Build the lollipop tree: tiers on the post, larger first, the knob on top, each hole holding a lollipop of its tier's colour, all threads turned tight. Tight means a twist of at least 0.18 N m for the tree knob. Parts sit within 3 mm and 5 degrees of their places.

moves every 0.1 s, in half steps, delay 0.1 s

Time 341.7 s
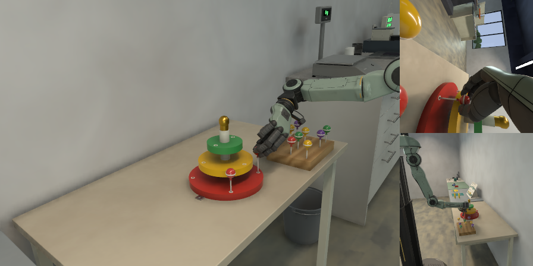C520 R540612505427567489504487401020t520536648i531575650m508575650r486552568e642551491

R503514499
R503510499
R502508501
Rt500514496
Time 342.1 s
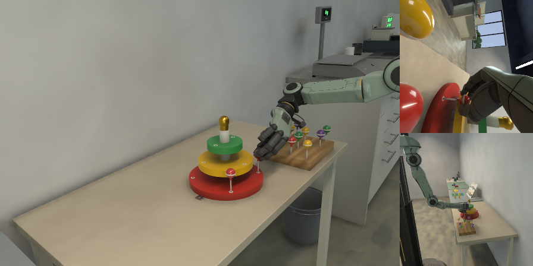C520 R540614505427567489503487401020t520536648i531575650m508575650r486552568e642551492

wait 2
Rt500507498i499497499m500496498
Rt501500500i500499500m500499500
Rt500499500i500501500m500501500
hold
Rt500500499i500501500m500501500
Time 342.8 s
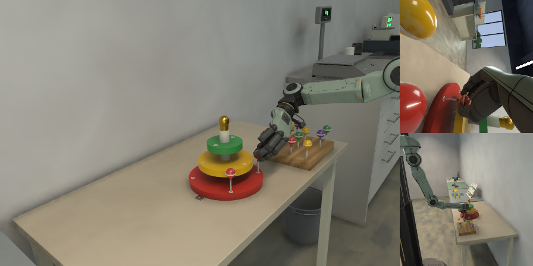C520 R540615505427567489503487401024t520534649i531577650m508577650r486552568e642551492

Rt500499500i500502500m500501500
Rt500495500i500506500m500505500r500500501
R500498500t500493500i500507500m500509499r500498505
Rt500495500m500506499r500499506
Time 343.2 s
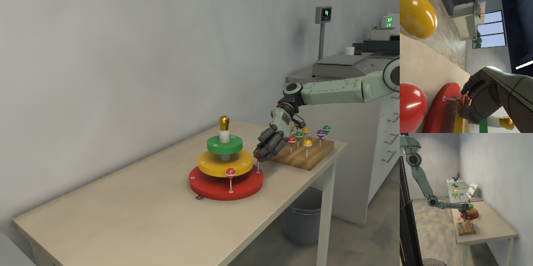C520 R540614505427567489503487401033t519530648i531582650m508582650r486551569e642551492

Rt500498500r500499506
R506496501r500499506
R514486503r500498505
R525474503503502499500r500498504
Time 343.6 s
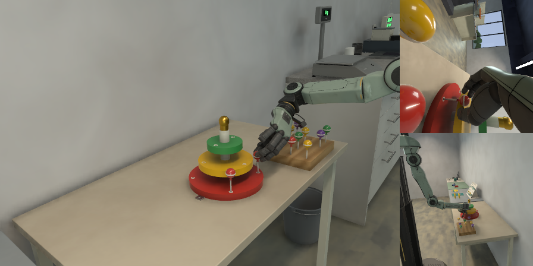C520 R542613505427567489504487401038t519528648i531584650m508585649r486549578e644551491

R531462504509508495500
R536454504513512491500t500499500i499502500m500502500
R538448505516514490500
R538446505516514490500
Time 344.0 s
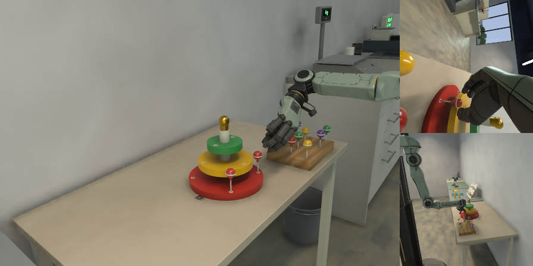C520 R550603507430572501495497400040t519527648i530586650m508586649r486548579e654554483

R539442506517516488500t500499500
R541438507520518486500
R543436508520520486500
R543436508520522486500
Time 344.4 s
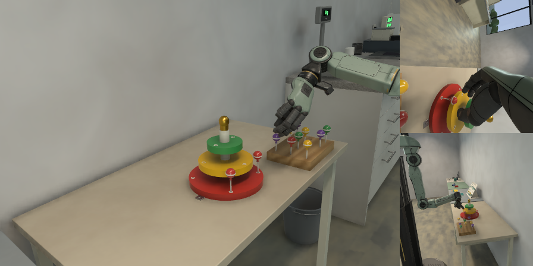C520 R560590509440577521482512402041t519526648i530586650m508586650r486548580e662555476

R540440509523522485500
R536444509523520485500
R535446511521520484500
R533448514521520484500
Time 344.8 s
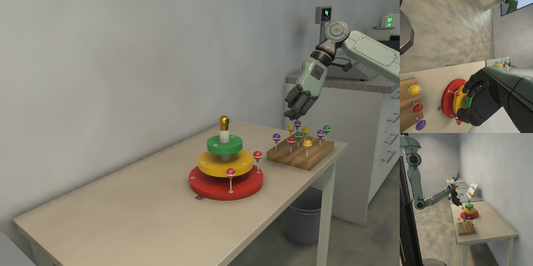C520 R569577512454578543469532410041t519526648i530586650m508586650r486548580e666555473

R531452519521520484500
R530458526523520485500
R522470528520518487500
R512486530514514489500
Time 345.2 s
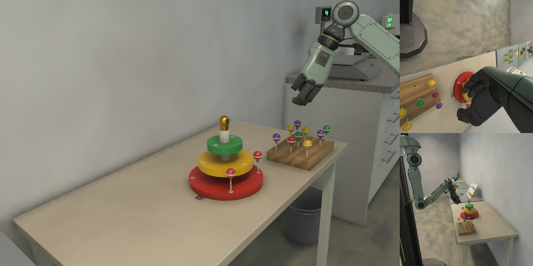C520 R577567518470573561461549422041t519526648i530586650m508587650r486548580e665555474

R507496521508508493500
R503500508504504497500
R499500502
hold
